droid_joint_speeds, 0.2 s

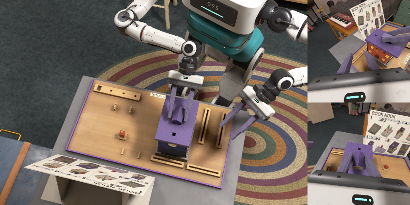R joints 78 8 -82 106 -150 84 74, 532 105 204, 74 28 -61, 36 -93 0, 51. L joints 44 93 -42 134 -113 44 34, 486 294 234, 74 -27 -62, -34 -94 0, 50. Torso joints 337. Base. Camera 1112 441 1550, -38 -29 -88, -58 81 -2

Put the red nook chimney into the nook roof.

[0.16, 0.07, 0.20, 0.13, 0.23, 0.15, -0.10, 0.60, 0.00, -0.01, 0.00, 0.00, 0.00, 0.01, 0.00, 0.61, 0.000, 0.000, 0.000, 0.00]
